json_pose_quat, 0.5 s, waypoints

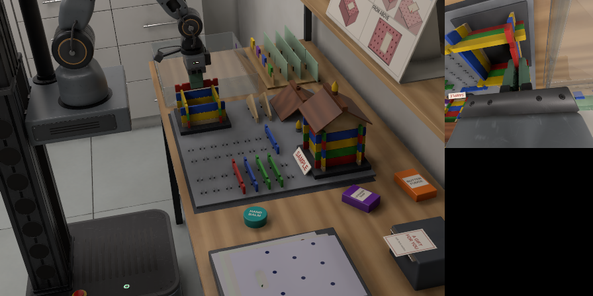R 388 -14 109, 1 0 -100, -2 100 0, 5. Base. Camera 224 -1614 890, 12 84 -53, 98 -18 -7
{"arm": {"position": [0.388, -0.014, 0.109], "rotation": [0.005, -0.010, 1.000, 0.000], "gripper": 0.005}, "base": [0.000, 0.000, 0.000]}

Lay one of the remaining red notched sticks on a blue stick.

{"arm": {"position": [0.388, -0.014, 0.104], "rotation": [0.004, -0.010, 1.000, 0.000], "gripper": 0.022}}
